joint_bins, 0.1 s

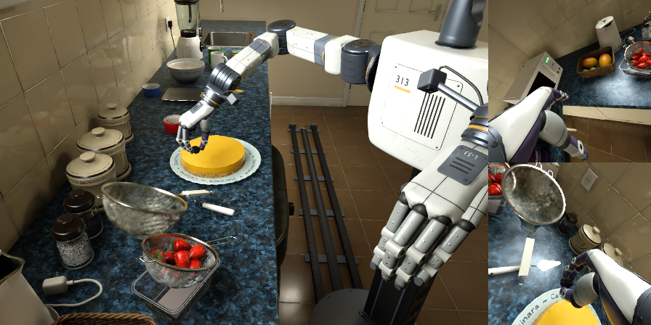R joints 80 94 -92 118 -120 47 -135, 474 -444 142, 4 3 -100, 99 -12 3, 19, tips 15 28 124, 24 60 125, 6 64 125, -10 40 63, -21 39 57. L joints 78 57 -45 121 -111 103 -129, 501 253 350, 0 0 -100, -100 0 0, 96, tips 15 12 123, 21 -106 124, 4 -106 125, -13 -107 122, -28 -104 102. Torso joints 794. Base. Camera 849 399 665, -46 -71 -53, -84 54 1

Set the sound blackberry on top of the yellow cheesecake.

136 140 118 131 128 126 126 12 128 128 128 128 128 128 128 128 128 128 128 128 128 128 128 128 128 128 128 128 128 128 255 128 128 128 128 128 128 128 128 128 128 128 128 128 128 128 127 128 128 128
